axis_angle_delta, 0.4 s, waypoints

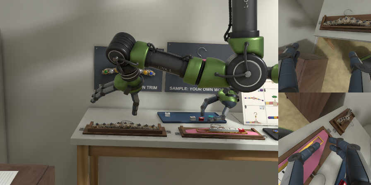R 350 -87 80, 31 71 -64, 84 11 53, 23, tips 0 -21 145, 12 19 147, -12 20 147. L 415 339 169, 65 -2 -76, -45 -82 -36, 126, tips 0 75 145, 12 -74 147, -12 -74 147. Base. Camera -402 922 422, 75 -63 -20, -64 -77 4

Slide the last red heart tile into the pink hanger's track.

right position: 3.8 -2.9 1.2; rotation: -0.14 -0.36 0.92 36.5; gripper: 2.3; thumb: 0.0 0.0 0.0; index: 0.0 0.0 0.0; middle: 0.0 -0.1 0.0
base: 0.0 0.0 0.0
